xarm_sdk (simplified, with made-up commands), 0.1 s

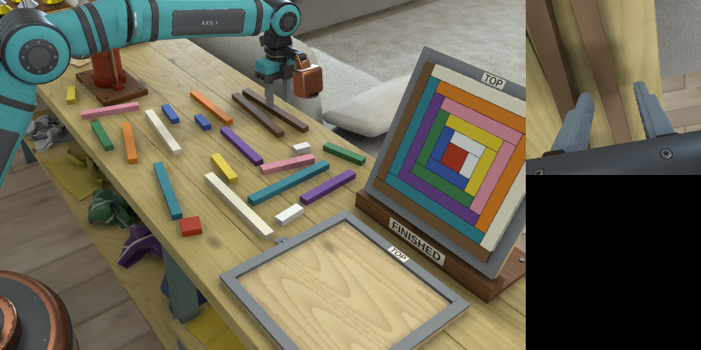R 945 27 40, 0 0 -100, 99 15 0, 42. Base. Camera 329 -1047 719, 37 71 -60, 88 -47 -1
arm.set_servo_cartesian([944.6, 26.8, 39.8, 180.0, 0.1, 98.5])
arm.set_gripper_position(328)
base.move(0.0, 0.0, 0.0)

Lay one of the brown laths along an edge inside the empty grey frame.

arm.set_servo_cartesian([937.1, 39.5, 28.9, 180.1, 0.0, 98.7])
base.move(-0.2, 0.2, 0.0)
